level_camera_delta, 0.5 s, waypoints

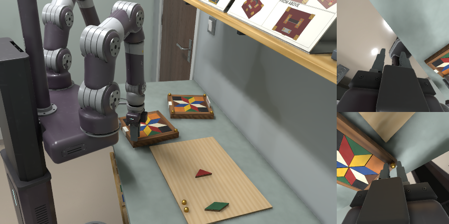R -93 702 1063, 0 100 0, -20 0 -98, 23. L -318 597 1453, 1 100 1, 82 -1 -57, 42. Base. Camera 756, 3 48 88, 100 -6 0

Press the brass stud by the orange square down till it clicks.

R498494501500500500500 L500500500500500500500 B500500500
